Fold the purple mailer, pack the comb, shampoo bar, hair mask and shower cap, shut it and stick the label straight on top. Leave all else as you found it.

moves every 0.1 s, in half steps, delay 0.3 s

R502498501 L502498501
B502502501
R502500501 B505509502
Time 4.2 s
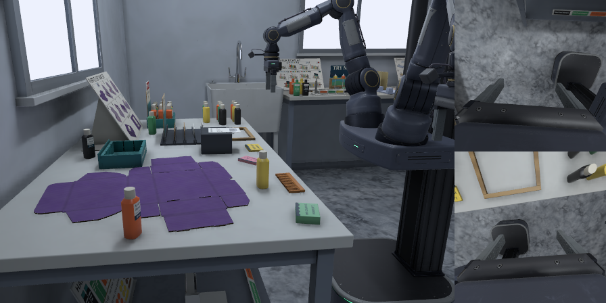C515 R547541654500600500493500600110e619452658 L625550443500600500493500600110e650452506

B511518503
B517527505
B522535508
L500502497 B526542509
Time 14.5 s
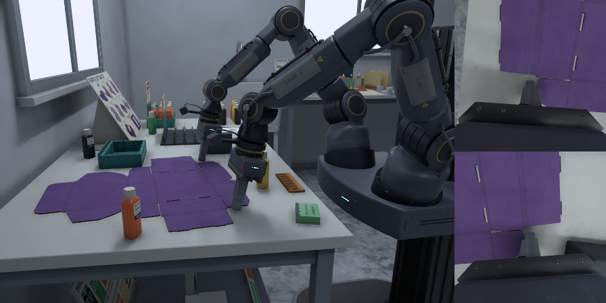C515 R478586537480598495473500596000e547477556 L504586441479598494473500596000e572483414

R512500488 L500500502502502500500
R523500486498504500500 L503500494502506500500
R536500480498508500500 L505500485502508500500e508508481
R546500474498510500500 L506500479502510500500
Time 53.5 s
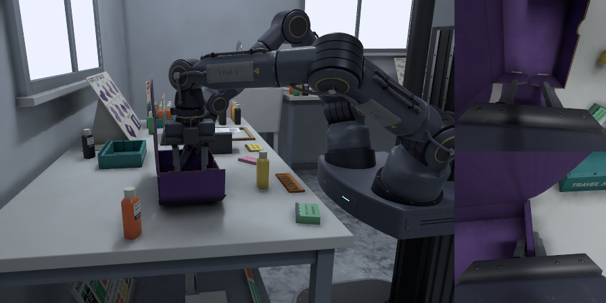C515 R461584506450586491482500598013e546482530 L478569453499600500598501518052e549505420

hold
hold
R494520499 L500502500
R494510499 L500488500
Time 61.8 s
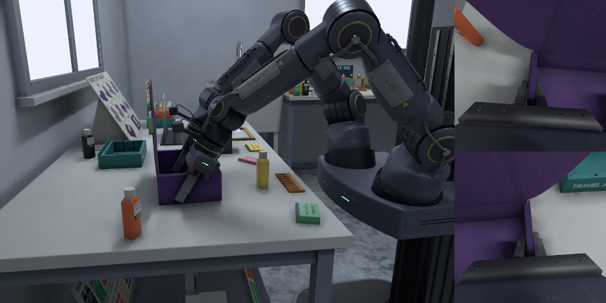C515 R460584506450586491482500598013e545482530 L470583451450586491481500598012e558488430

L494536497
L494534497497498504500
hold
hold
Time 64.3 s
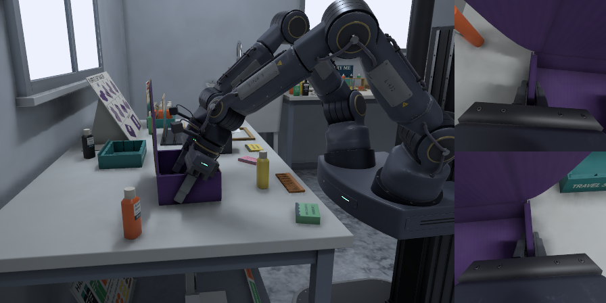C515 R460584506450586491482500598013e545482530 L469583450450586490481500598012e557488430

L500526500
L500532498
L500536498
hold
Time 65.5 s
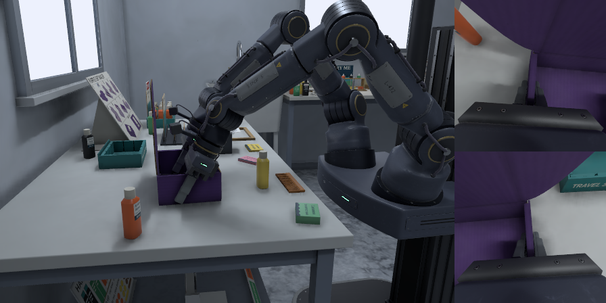C515 R460584506451587491482500598013e545482530 L470584451452587492481499598013e557489429

R517418505500500502540 L504468501
R533416518500502498540 L509440504
R545424533501502494540 L519422506500500502528e537472487
R562444558502502490540 L528416511498506500500
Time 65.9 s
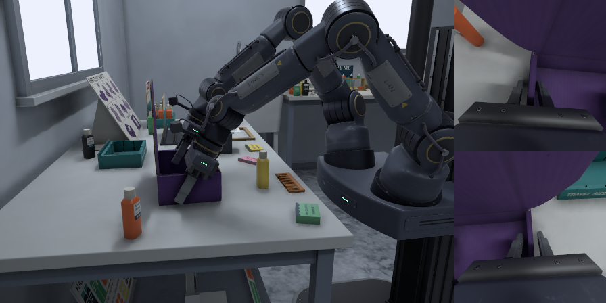C515 R460574506450586490481500598037e549479532 L470582450451586490481500598029e558488430

R577464579503502484535 L539420517497514495500
R585476591503500482500 L558430537494532491500
R588482598504502480500 L576442551488548486500
R593488603504502478500 L592452564485560481500
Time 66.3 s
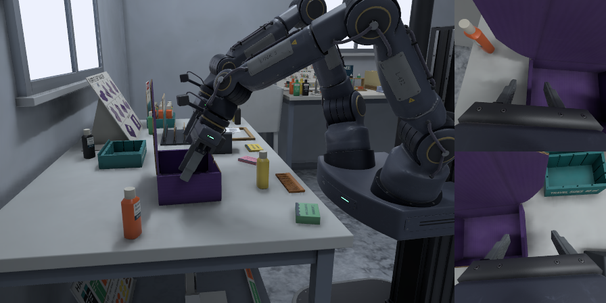C515 R471560515454588491482500598094e561470542 L474566452450586491484501599057e566481428

R593492603504502478500 L599460569486566479500
R592502605504502480500 L603468572484570477500
R593512603504502480500 L605476572484572477500
R593520603504500478500 L605498570484572477500e505498495
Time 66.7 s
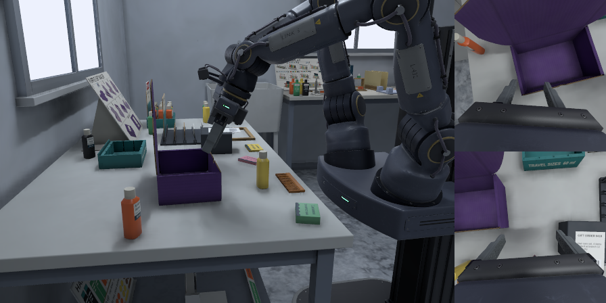C515 R490556535467594494483501599108e573465559 L491554463458591500520509598057e577475424

R591524600504500478500 L603518568486570477500e490504498
R588528598506502481500 L603536568484570477500e476508508
R583534589505502483500 L604546566484568477500e465512516
R565544569503502484500 L600552561486566477500
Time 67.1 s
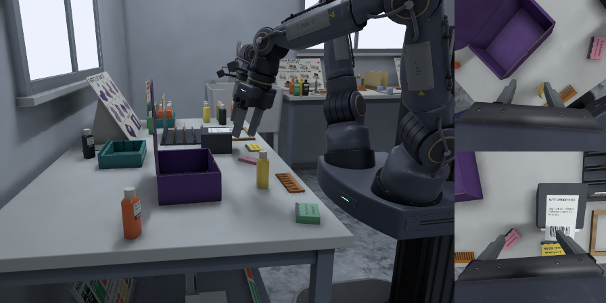C515 R509559557480598496483501599108e586465574 L512551478475597506567513573057e583473423

R542550546502500490500 L588554553488558479500
R522548524503500494500 L566560541490544486500
R509536508 L542560524494528491500
R502518498 L523550510499514496500
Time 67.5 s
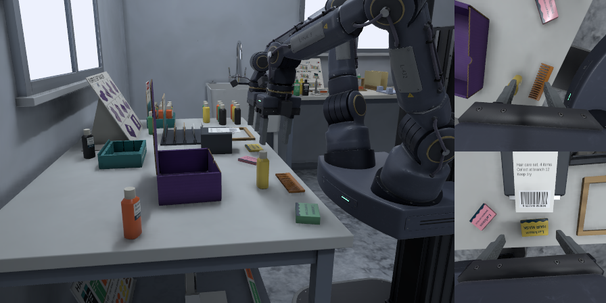C515 R524567574492600498485501599108e595466581 L533561491494600503595505531057e576475426

R502506498 L509534504500504498500
L504518501
hold
L500500498
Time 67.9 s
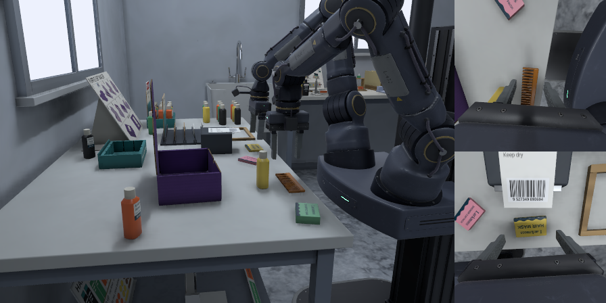C515 R526574575493600499484500599108e590465578 L541573496500600500599500513057e568479431

hold
hold
hold
hold
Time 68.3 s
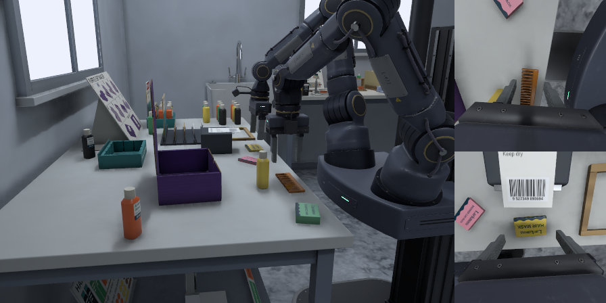C515 R526574576493600499485500599108e590465578 L541574496500600500599500513057e566479432

hold
L502500498
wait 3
L503514494
L503532492
L503544492
L503546494
L505538497
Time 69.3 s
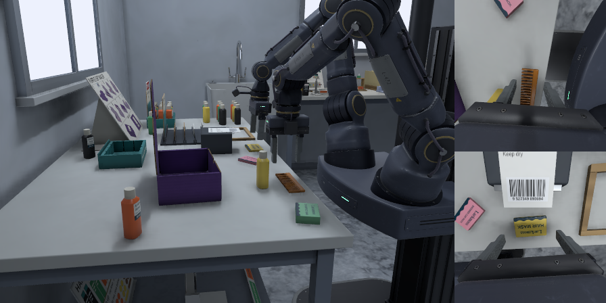C515 R526574576493600499485500599108e590465578 L541574496500600500599500513057e566480432

L505526497500500500476
L502510498
hold
hold
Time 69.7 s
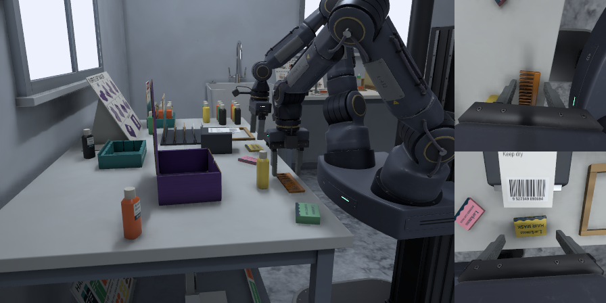C515 R526574576493600499485500599108e590465578 L541584495500600500599500513057e562483433

hold
hold
hold
hold
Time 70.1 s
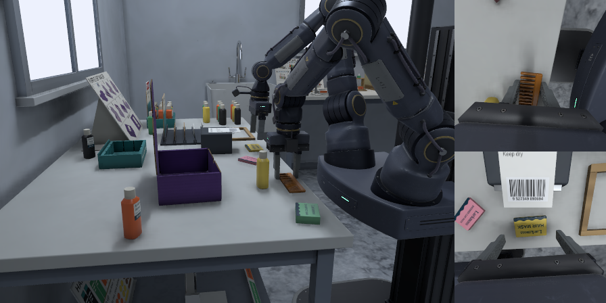C515 R526574576493600499485500599108e590465578 L542586495500600500599500513043e561483434

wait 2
L500496500
L500484500
L500466498
L498438498
L494416499e535480478
L476404496500502500500
L453400491500504500500
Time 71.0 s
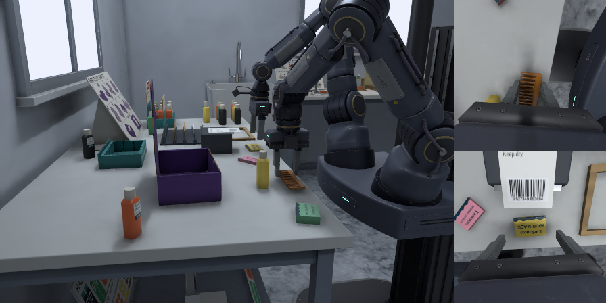C515 R526574576493600499485500599108e590465578 L541583495500600500599500513043e563482433

L429410489500504500500
L409426485500504500500
L393458482500504500500
L384488480500504500500
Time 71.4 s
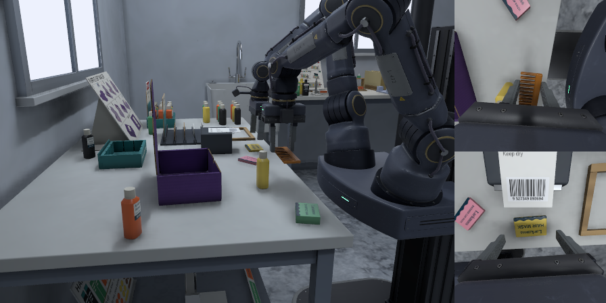C515 R526574576493600499485500599108e590465578 L536563494500600500599500512043e570478429

L374508479500506502500
L369516480e427562529
L373520481498504502500e430566536
L386520481498504502500e437564541
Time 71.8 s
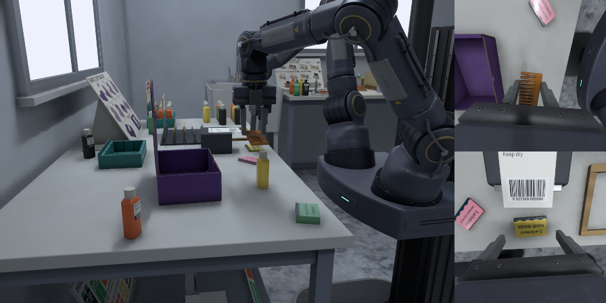C515 R526574576493600499485500599108e590465578 L514553491501600501600499509043e563483431

L413516484500504502500
L441510489
L472504495
hold
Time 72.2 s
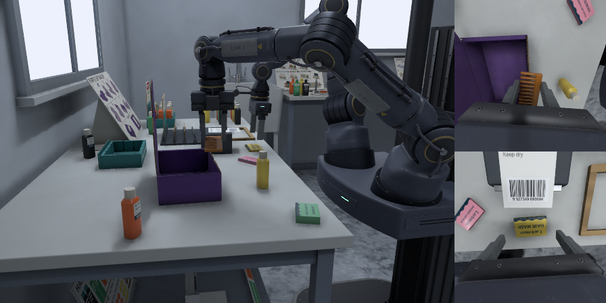C515 R526574576493600499485500599108e590465578 L488557487501600500600499505043e548496438

L500500498
hold
hold
hold
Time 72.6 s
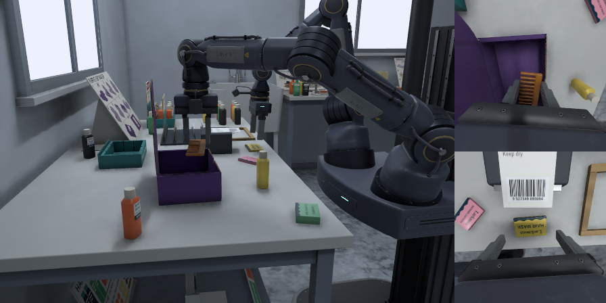C515 R526574576493600499485500599108e590465578 L480558485501600500600499504043e545501442

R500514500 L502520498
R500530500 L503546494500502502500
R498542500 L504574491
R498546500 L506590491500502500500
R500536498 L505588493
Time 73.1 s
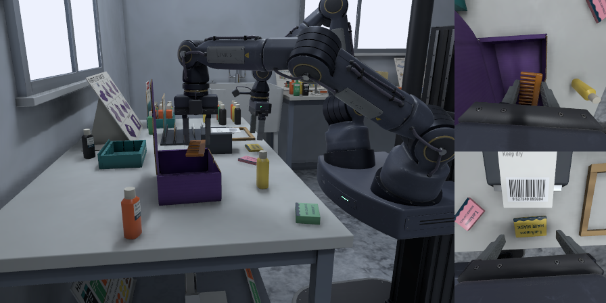C515 R526574576493600499484500599108e589465577 L479559485500600500600500504043e544501441

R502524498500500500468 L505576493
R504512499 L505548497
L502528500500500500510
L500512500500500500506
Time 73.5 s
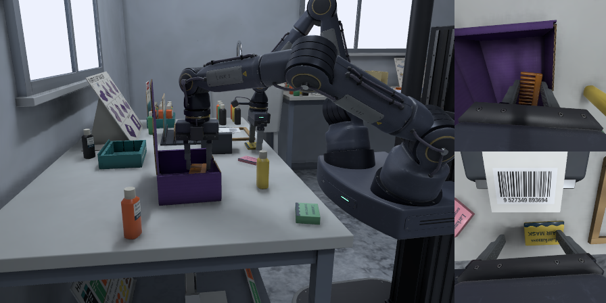C515 R525584576493600499485500599108e579465571 L480578484500600500600500503043e542506438

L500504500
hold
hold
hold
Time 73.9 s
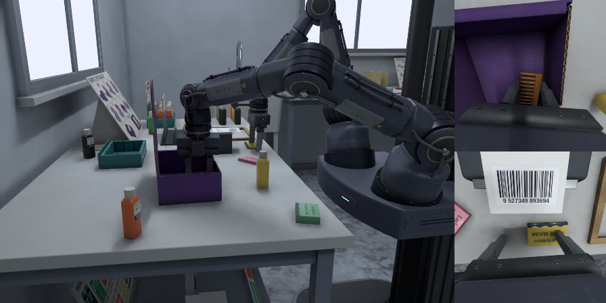C515 R525585576493600502485497599105e578465570 L480585483500600500600500503043e541508437

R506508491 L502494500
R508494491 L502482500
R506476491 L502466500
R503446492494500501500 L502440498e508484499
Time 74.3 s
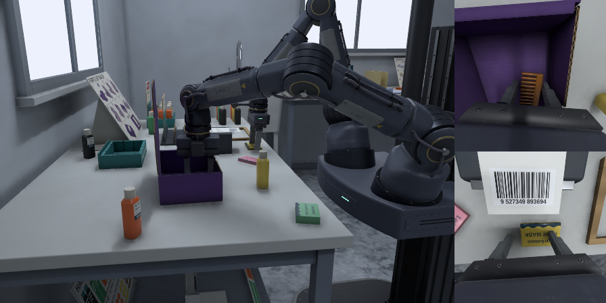C515 R524584577493600502485497599076e578465571 L480585483500600500600500503049e541508437

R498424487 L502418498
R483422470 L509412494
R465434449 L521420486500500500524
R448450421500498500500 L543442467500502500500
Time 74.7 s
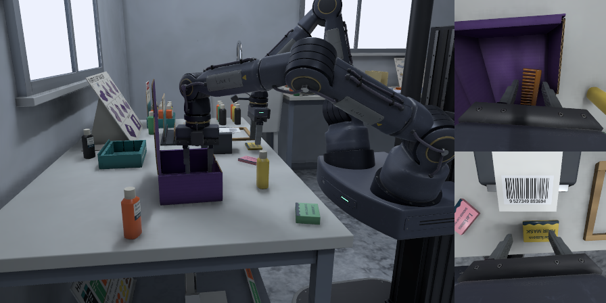C515 R525577575493600499484500599076e584465574 L480576483500600500600500503049e542506437

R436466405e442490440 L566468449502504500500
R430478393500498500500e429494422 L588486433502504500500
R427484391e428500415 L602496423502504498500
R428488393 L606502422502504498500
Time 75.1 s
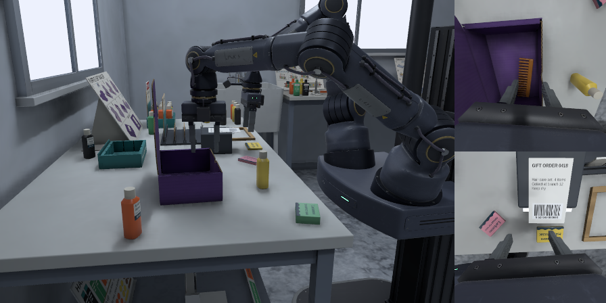C515 R516565563493600499484500599076e587465575 L486562479500600500600500502054e548498434

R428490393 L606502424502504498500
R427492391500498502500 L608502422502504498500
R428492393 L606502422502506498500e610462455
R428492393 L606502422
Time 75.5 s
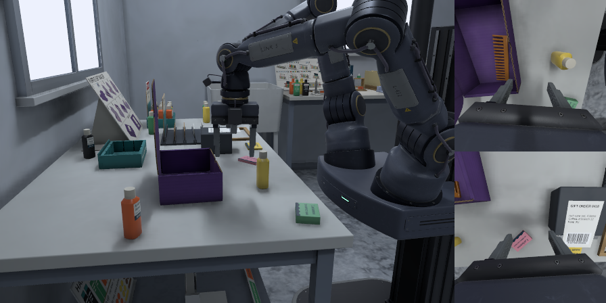C515 R500562540494600499483500599076e573465559 L507561463499600502600501499073e565487417

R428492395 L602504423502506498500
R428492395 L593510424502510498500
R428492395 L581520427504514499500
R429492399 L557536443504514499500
